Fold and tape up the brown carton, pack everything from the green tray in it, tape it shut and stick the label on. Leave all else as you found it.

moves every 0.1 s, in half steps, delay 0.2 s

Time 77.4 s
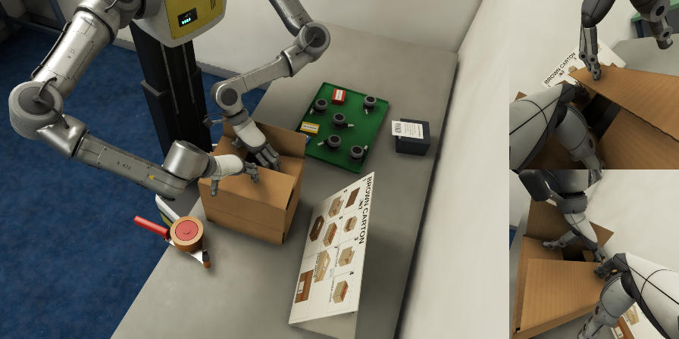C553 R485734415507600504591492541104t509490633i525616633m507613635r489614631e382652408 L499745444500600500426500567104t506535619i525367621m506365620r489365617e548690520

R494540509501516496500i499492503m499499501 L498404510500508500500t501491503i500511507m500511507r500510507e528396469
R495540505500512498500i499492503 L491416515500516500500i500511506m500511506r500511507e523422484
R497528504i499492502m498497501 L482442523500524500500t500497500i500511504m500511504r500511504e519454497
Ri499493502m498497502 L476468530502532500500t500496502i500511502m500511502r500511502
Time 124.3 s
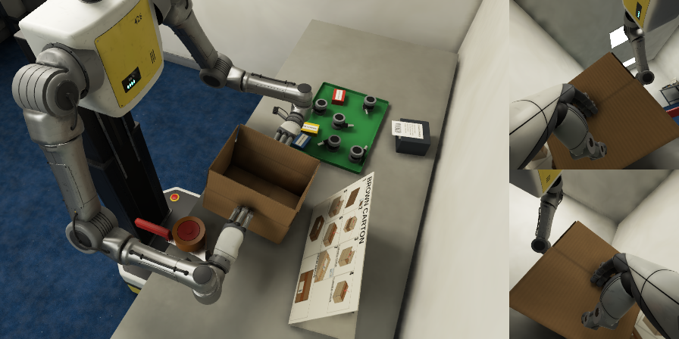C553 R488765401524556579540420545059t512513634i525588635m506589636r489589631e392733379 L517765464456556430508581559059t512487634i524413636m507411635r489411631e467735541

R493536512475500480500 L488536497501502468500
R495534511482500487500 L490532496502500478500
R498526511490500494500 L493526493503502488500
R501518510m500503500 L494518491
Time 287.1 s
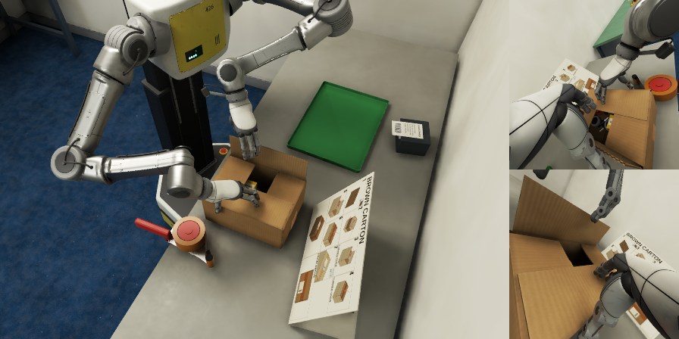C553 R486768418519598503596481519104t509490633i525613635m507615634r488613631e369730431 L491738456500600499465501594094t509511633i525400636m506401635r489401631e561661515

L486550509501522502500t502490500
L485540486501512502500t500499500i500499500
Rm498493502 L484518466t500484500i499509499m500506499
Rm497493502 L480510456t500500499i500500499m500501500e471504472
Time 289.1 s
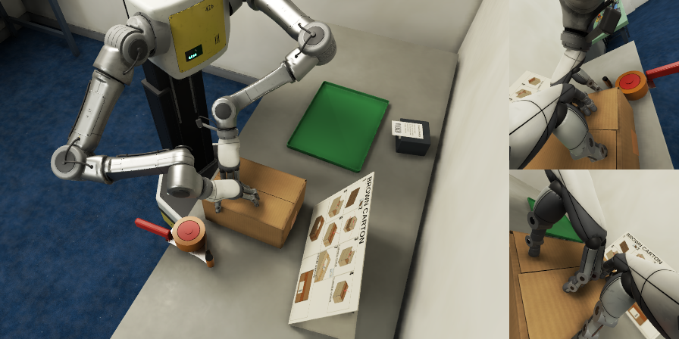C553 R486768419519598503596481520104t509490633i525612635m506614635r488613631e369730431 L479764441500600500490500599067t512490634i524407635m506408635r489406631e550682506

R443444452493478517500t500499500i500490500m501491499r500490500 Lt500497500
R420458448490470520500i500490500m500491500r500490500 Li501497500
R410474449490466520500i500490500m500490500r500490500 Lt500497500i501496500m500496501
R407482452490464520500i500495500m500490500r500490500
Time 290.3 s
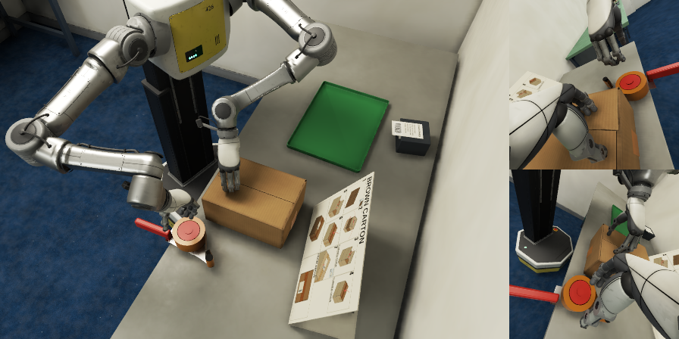C553 R439761402485597482563523574058t512509637i524581635m506586635r489589631e355696424 L479764441500600499489501599067t512491634i525408636m506407635r489406631e551683506

R426566543490466519500t501508500 Li500502500
R439572537493472515500t502510500 Li499504501m501494502
R466546523497484510500t500507500i500496500m500498499
R490514508t501523498i499487499m500493499 Li499503500m500493502
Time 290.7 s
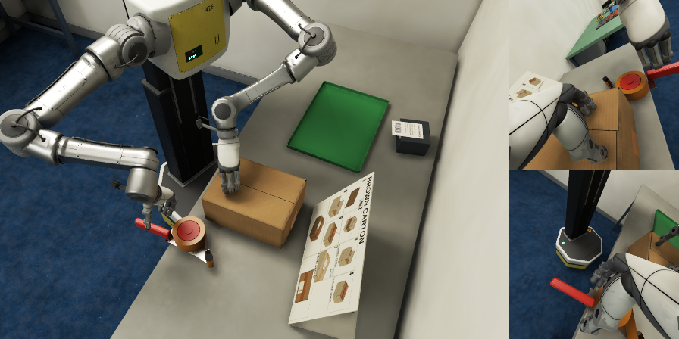C553 R421773410477593470536537586066t511505634i525587635m506587636r489588631e348692429 L479764441500600500489500599071t512492634i526403635m506408635r489406631e551683506

R501500502t500501500i500501500m500501500 Lt500499501
Rt500503500i500503500m500502500 Li500503500
Rt499493500i500507500m500504500 Li500502500m501492502
Ri500503500 Li500501500
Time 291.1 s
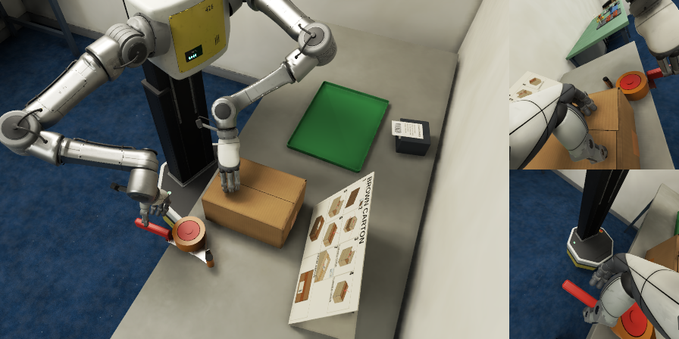C553 R417779413476591467529539587044t514522634i524580635m506583635r489588631e347694430 L479764441500600499489501599069t512492634i525406635m506408635r489406631e551683506

hold
R499498498t500498500 Lm501491502
Li500499500
R500500500
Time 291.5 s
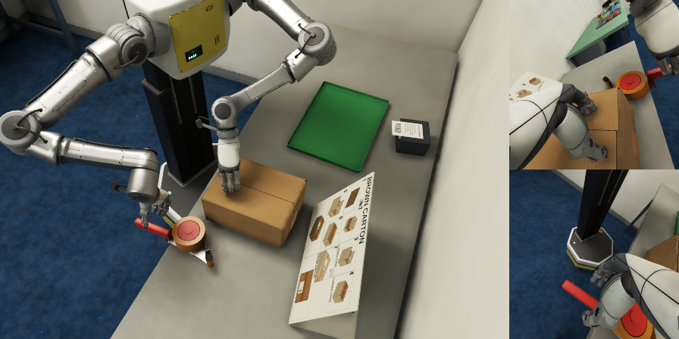C553 R417779413476591467529539587056t513515634i525587635m506587635r489588631e347694430 L479764441500600500489500599068t512491634i525407635m507408635r489406631e551682506

hold
Lt500500499m500490502
R500516500
R500548500498504501500e503546509
R497570499e507562513 Lt500501500
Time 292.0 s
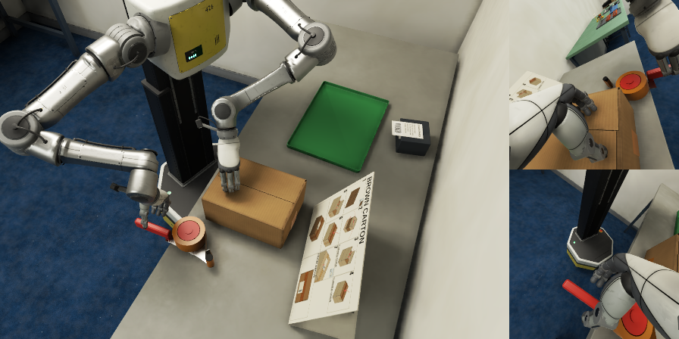C553 R416779413476591467529539587057t513514634i525587635m506587635r489588631e347694430 L479764441500600500489500599068t512491634i525406635m507407635r489406631e550682506

R494576494 Lm500489502
R492572488
R488564485 Lt500501501
R488554485
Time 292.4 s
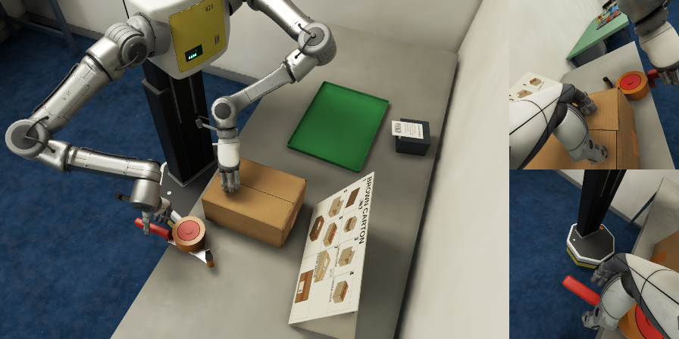C553 R416793412475591467530540587057t513514634i525587635m506587635r489588631e349705432 L479764441500600499489501599069t512491633i525406635m506407635r489406631e551683506

R488542485 Lm501488502
R489534487
R492528490
R496518495 Lm501488502
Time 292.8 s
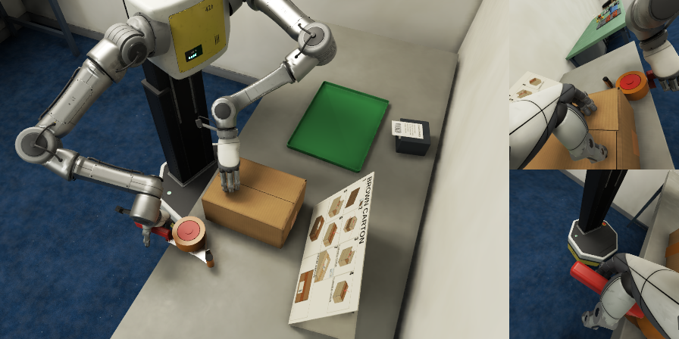C553 R413805408475591467530540587057t513514634i525587635m506587635r489588631e350713434 L479764441500600499489501599069t512491634i525406635m506407635r489406631e551683506

R497508499
Lt500502500m501487502
hold
hold
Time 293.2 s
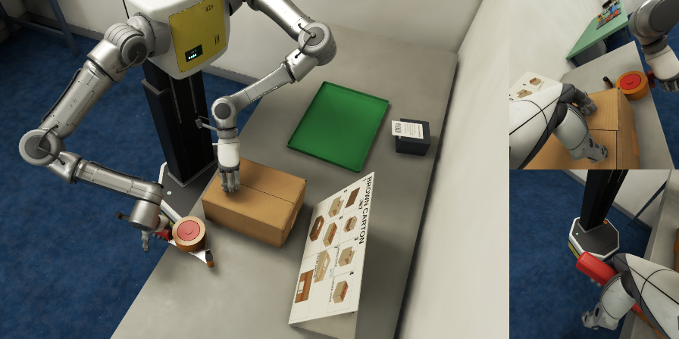C553 R412810406475591467530540587057t513514634i525587635m506587635r489588631e351715434 L479764441500600499489501599068t512491634i525406635m507407635r489406631e550683506

Rt497483500i501488501m500489501r500487500
Rt497485501i504491502m501490502r499488501
Rt498486501i501482497m500483495r498483496 Lt500502500
Rt498489499i498482496m499483494r498483495 Lm500488501
Ri496483495m498483493r499483494
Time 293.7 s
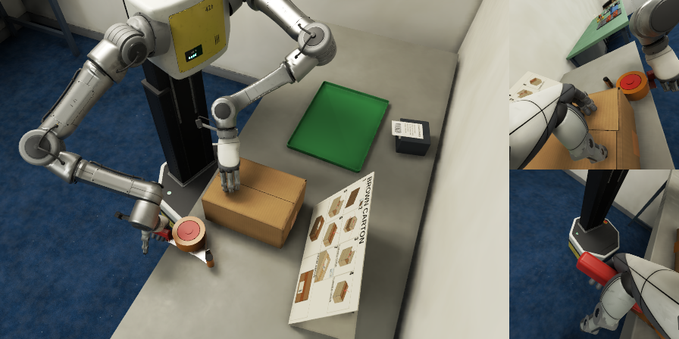C553 R412810407475591467530540586061t511505634i526581636m506581636r489581632e351715434 L479764441500600499489501599069t512491634i525406635m507406635r489406631e550683506

Rt499490496i497484493m499485491r501484493
Rt499494498i498484492m500485490r502485492
Rt500499500i498485491m500486490r502486491 Lt500503500
Rt500503501i498486490m500488489r502487490
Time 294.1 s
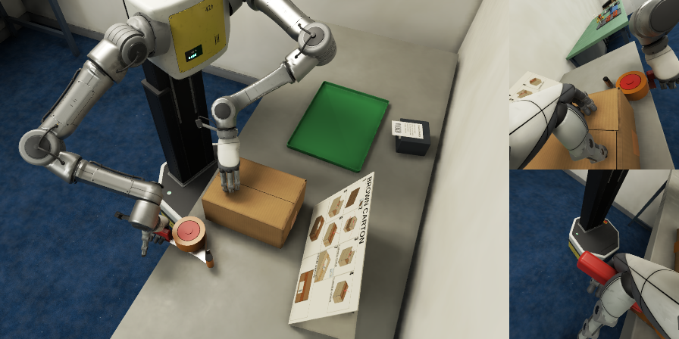C553 R412809407475591467530540586052t509490633i523557630m505558627r487557624e351715434 L479764441500600499489501599069t512491634i525406635m506406635r489406631e551683506

Ri498489491m500488488r501488489
Ri499493492m501490487r502489488
Ri500496494m501491487r502490488
Ri500500496m500499493r500498493
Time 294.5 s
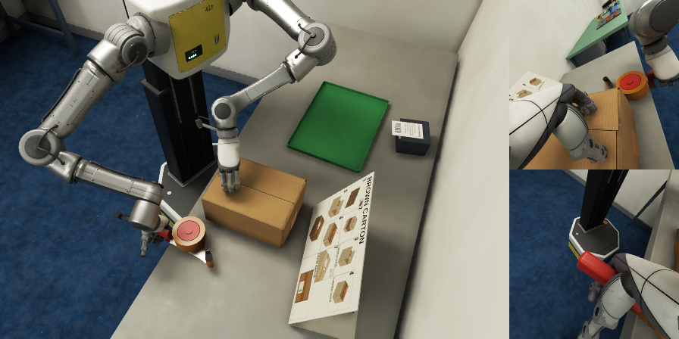C553 R412810407475591467530540586034t509489633i521538618m505540612r489539611e351715434 L479764441500600499489501599070t512491634i525406635m506406635r489406631e551683506

Ri500498495m500495489r501494488
Ri500498494m500496489r501494488
Ri500498494m500497490r501495488
Ri500499494m500500493r500499492 Lt499503500m500490502
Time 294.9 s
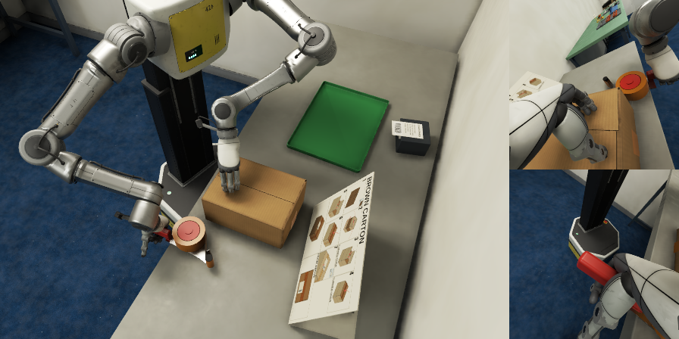C553 R412810407475591467530540586029t509489633i521535611m506534600r490531600e351715434 L479764441500600499489501599070t512492634i525406635m506405635r489406631e551683506

Ri500499495m500502495r500501494
Ri500499494m500502495r500501495
Ri500500494m500502495r500502495
Ri500500495m500502495r500502495
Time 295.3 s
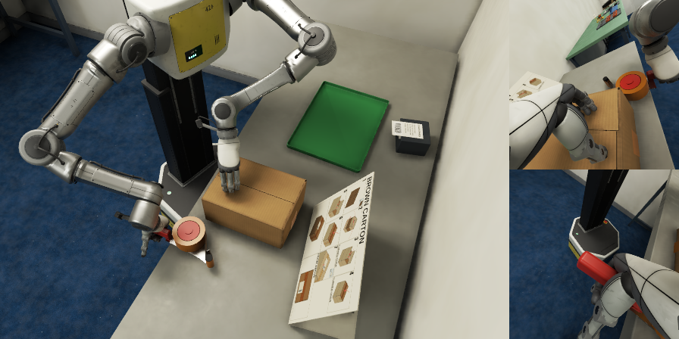C553 R412810407475591467530540586026t509489633i521532602m506531586r491526584e351715434 L479764441500600499489501599070t512492634i525406635m506405635r489406631e551683506

Ri500500495m500503495r499502495
Ri500501495m500503496r499502495 Lm501491502
Ri500501495m500503496r499503496
Ri500501495m500503496r500503496
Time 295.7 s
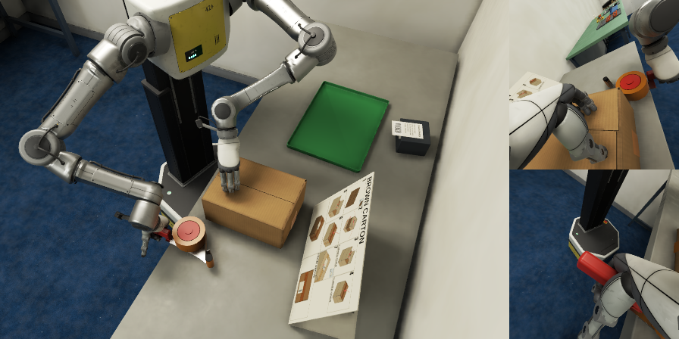C553 R412810407475591467530540586027t509489633i521532596m506533580r491528578e351715434 L479764441500600499489501599070t512492634i525406635m506405635r489406631e551683506

Ri500502495m500503496r500503496
Ri500501495m500503496r500503496
Ri500501495m500503496r500503496
Ri500501494m500504496r500503496 Lm500491502
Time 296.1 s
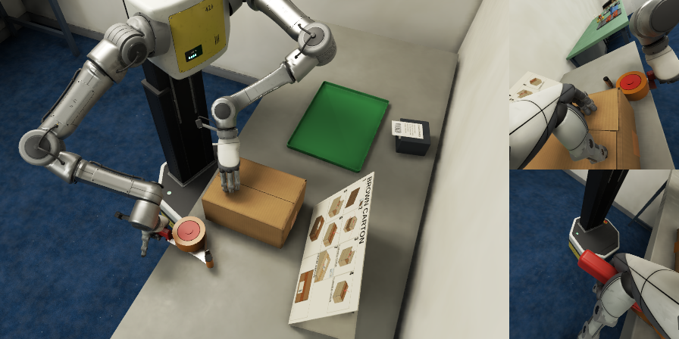C553 R412810407475591466530540586030t509489633i521533587m506537575r490533571e351715434 L479764441500600499489501599070t512492634i525406635m507406635r489406631e551683506

Ri500502495r499503496
Ri500502495r499503497 Lm500492502
Ri500502495m500503496r499504497
Ri500502496
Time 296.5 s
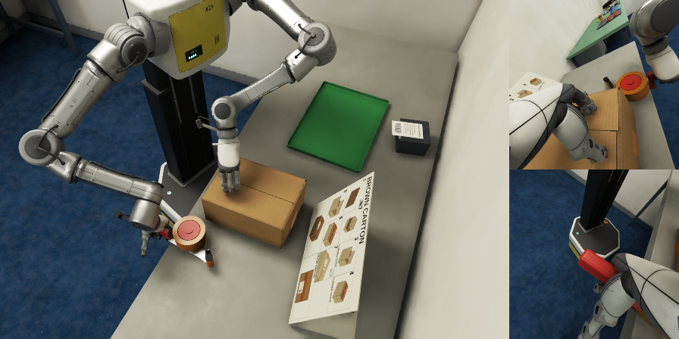C553 R412810407475591466530541586032t509489633i521536581m506539574r490535568e351715434 L479764441500600499489501599070t512492634i525406635m507406635r489406631e551683506

Ri500503496r500503496
hold
hold
Rt500502501i501503496m500503496r500503496
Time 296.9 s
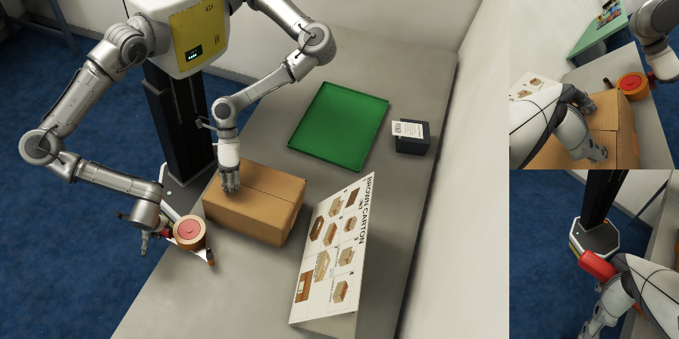C553 R412809407475591466530541586034t509489633i521539576m506539573r490537568e351715434 L479764441500600499489501599070t512492634i525406635m506406635r489406631e551683506

Rt501510501
Rt503520503i502502496r500503495
Rt505532504i502502495m501503495 Lm500493501
Rt506537502i501502495
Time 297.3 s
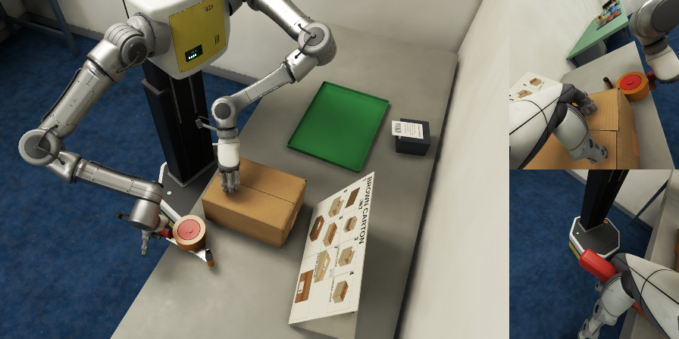C553 R412809407475591466530541586028t510496634i522541574m506540573r490537567e351715434 L479764441500600499489501599070t512492634i525406635m506406635r489406631e551683506

Rt507541496i500502495r499503495
Rt508544487i498502495m500503495
Rt509542482i497502495m499503495
Rt508538477i497502494m498503495r498503495
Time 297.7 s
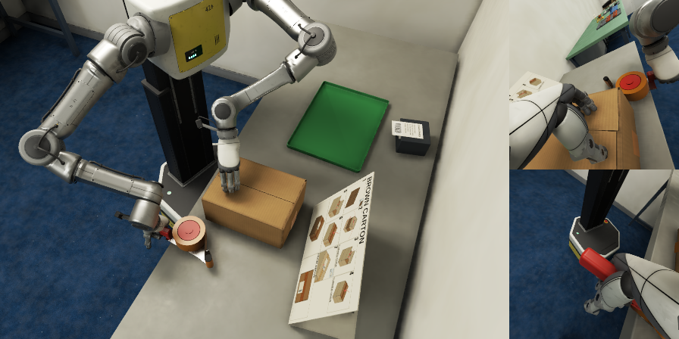C553 R412810406475591466530541586000t516538636i523541573m507540572r490537567e351715434 L479764441500600499489501599070t512492634i525406635m506406635r489406631e551683506

Rt508534473i497502493m498503495
Rt508531472
Rt507528473i498501492r499503496
R500496500 Lm501494502
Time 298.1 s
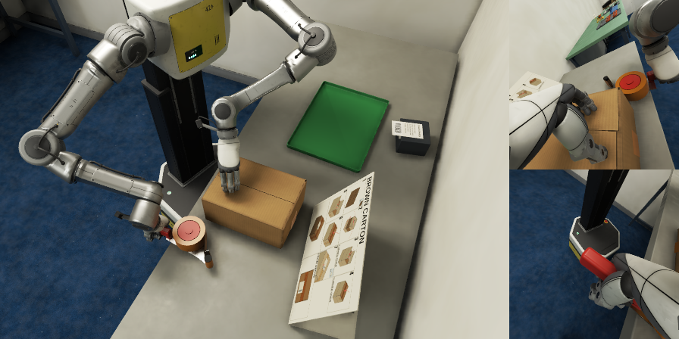C553 R412809407475591466530541586000t522564620i521543572m505540572r489537566e351715434 L479764441500600499489501599070t512492634i525406635m506406635r489406631e551683506

R500484500
R501468502
R503452501
R503438501
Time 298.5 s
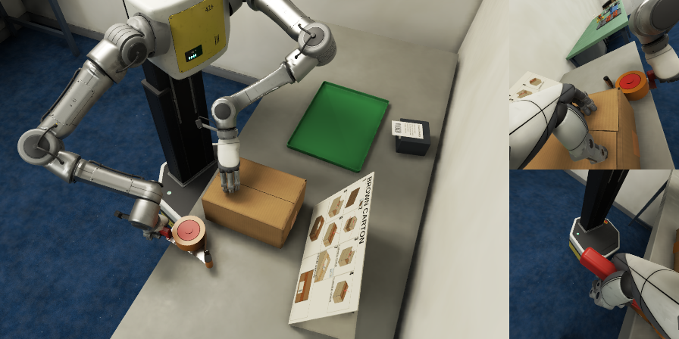C553 R411808407474591466530541586000t523567616i521543572m505540572r489537567e351714434 L479764441500600499489501599070t512493634i525406635m507406635r489406631e551683506

R503432501
R501438502
R501460502
Lt500502500
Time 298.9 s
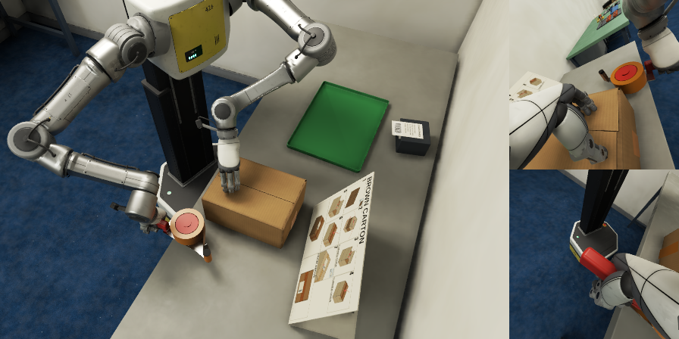C553 R412795407474590466529541586000t523567616i521543572m505540572r489537567e349706432 L479764441500600499489501599070t512492634i525406635m507406635r489406631e551683506

Lm500494502
hold
R503496501 Lt500501500
hold
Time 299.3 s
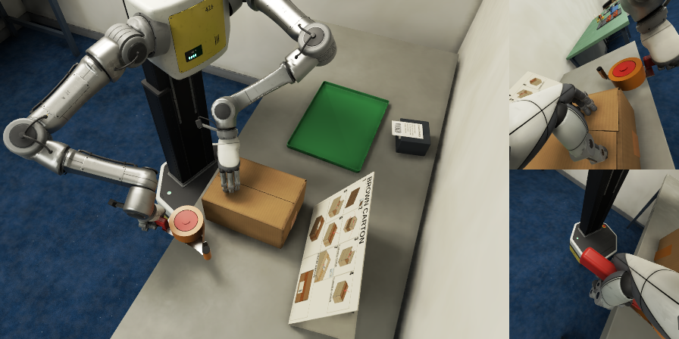C553 R411792407474590467529541587000t523567616i521543572m505540572r489537567e348702431 L479764441500600499489501599070t512493634i525406635m507406635r489406631e551683506

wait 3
R521450505510508499500
R542406511520514502500
R562394512525516504500
R571402515529518505500
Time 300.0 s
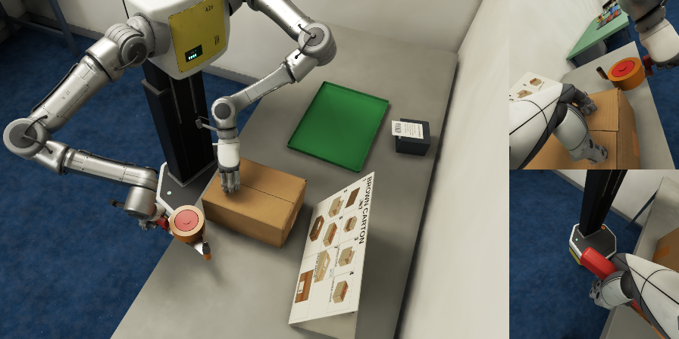C553 R413788407472591470531538587000t523567616i521543572m505540572r489537567e349701430 L479764441500600499489501599070t512492634i525406635m506406635r489406631e551683506

R580406516532520506500 Lt500501501
R584412517532520506500
R589416517532522506500
R591418517534522507500
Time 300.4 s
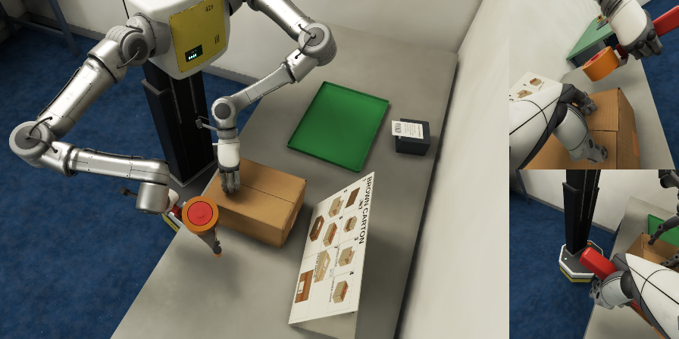C553 R427767411465593493541522588000t523567616i521543572m505540572r489537567e360699422 L479764441500600499489501599070t512492634i525406635m506406635r489406631e551683506

R591422517536524506500
R591426517536524506500
R592430514536524506500 Lt500500499
R594432513534524507500
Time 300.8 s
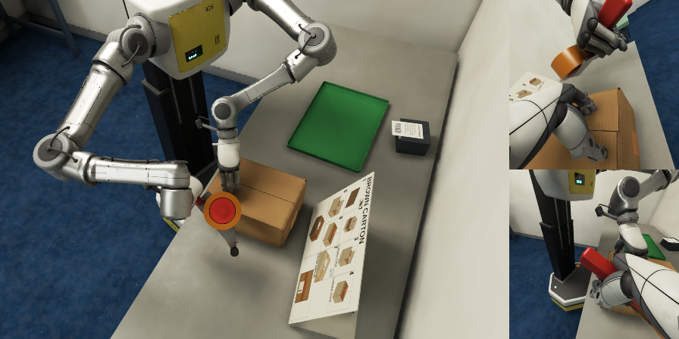C553 R446750416459588523555504583000t523567616i521543572m505540572r489537567e377702414 L479764441500600499489501599070t512492635i525406635m506406635r489406631e550682506

R594434513534524507500
R593436512536526506500 Lm500494501
R594438507536526506500
R595440505534524507500
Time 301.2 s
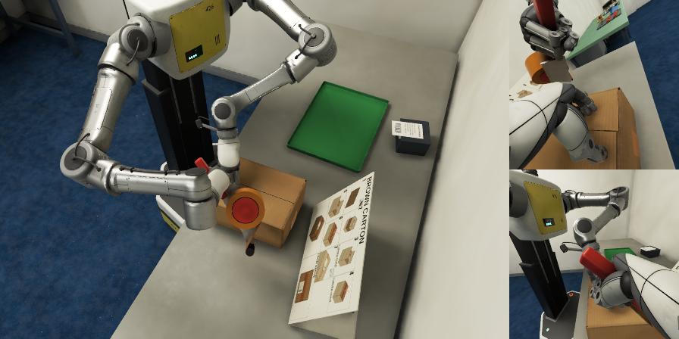C553 R464736419459576550568489573000t523567616i521543572m505540572r489537567e394705410 L479764441500600499489501599070t512492634i525406635m507406635r489406631e550683506

R598444501532524508500
R599446499532526508500 Lt500500501m500495502
R601448496532526508500
R601450496532524506500
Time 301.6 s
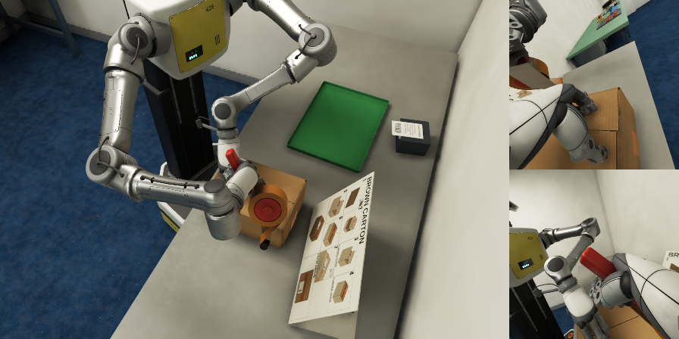C553 R488720422466552578582476551000t523567616i521543572m505540572r489537567e410706409 L479764441500600499489501599070t512492633i525406635m506406635r489406631e550683506

R601448498530524506500
R601448504530524506500e567516516
R600450513527522505500e566530525 Lt500499500
R598460525525520506500e564538530
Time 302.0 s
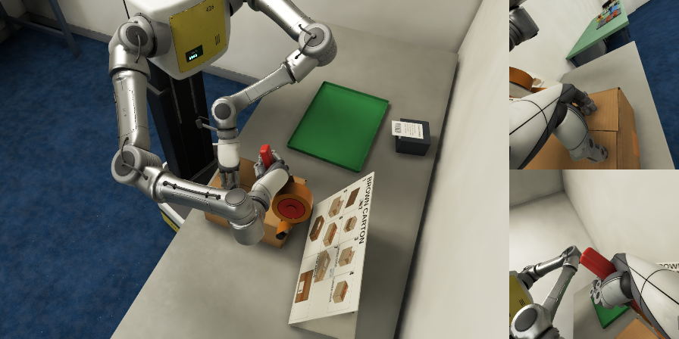C553 R508710421477530592591472532000t523567616i521543572m505540572r489537567e426707410 L479764441500600499489501599070t512492634i525406635m506406635r489406631e550682506

R591492540523520505500e551550535
R579530549521518505500
R554570534515514505500 Lm500496502
R532592512506508506500
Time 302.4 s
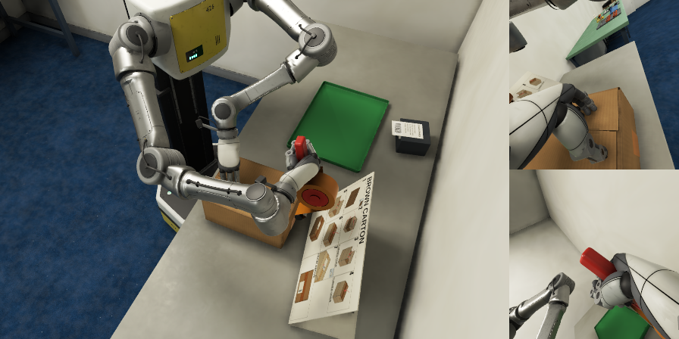C553 R533700426491505599596473510000t523567616i521543572m505540572r489537567e439715417 L479764441500600499489501599070t512492634i525406635m506405635r489406631e550682506

R517594500503504508500
R510572499500502506500
R497544503
R484520510496500501500
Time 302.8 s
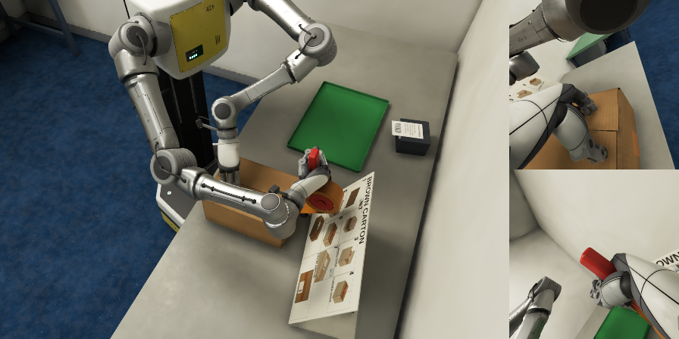C553 R542717430497495600598478502000t523567616i521543572m505540572r489537567e444724424 L479764441500600499489501599070t512492634i525406635m506406635r489406631e550682505

R477506512
R475500513
R475498513e470508494
R477496512e472506493
